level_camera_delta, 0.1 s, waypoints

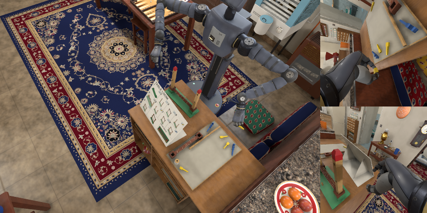R 45 1216 1078, 20 89 -42, -45 -30 -84, 30, tips 15 16 124, 15 78 125, 6 43 74, -10 40 66, -21 39 60. L 642 1378 650, 42 88 -22, 56 -7 83, 5, tips 15 -32 124, 15 -61 126, 7 -44 66, -10 -42 58, -21 -40 53. Base. Camera 1499, 4 87 50, 100 -4 0

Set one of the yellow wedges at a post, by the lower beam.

R521519495496509484501t499499500i500500500m500500500r500500500l500500500 L490500516499517508495t500492498i501506499m500500500r500500500l500500500 B500500500
